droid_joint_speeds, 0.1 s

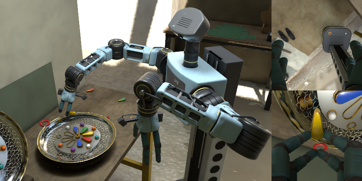R joints 97 41 -103 84 79 -71 -33, 614 -228 148, 33 -7 -94, 19 98 -1, 18, tips 19 -16 131, 19 18 131, -19 7 127, -19 -6 127. L joints 161 75 -131 118 118 -107 131, 353 324 333, 0 0 -100, 0 -100 0, 112, tips 19 66 131, 19 -66 131, -19 -66 131, -19 66 131. Torso joints 683. Base. Camera 567 944 919, -24 -83 -50, -96 27 1

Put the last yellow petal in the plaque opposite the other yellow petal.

[-0.18, -0.71, 0.02, -0.60, 0.10, 0.19, -0.40, 0.97, 0.000, 0.000, 0.000, 0.000, 0.000, 0.000, 0.000, 0.000, 0.000, 0.000, 0.000, 0.000, 0.00, 0.00, 0.00, 0.00, 0.00, 0.00, 0.00, 0.00, 0.000, 0.000, 0.000, 0.000, 0.000, 0.000, 0.000, 0.000, 0.000, 0.000, 0.000, 0.000, 0.000, 0.000, 0.000, 0.00]
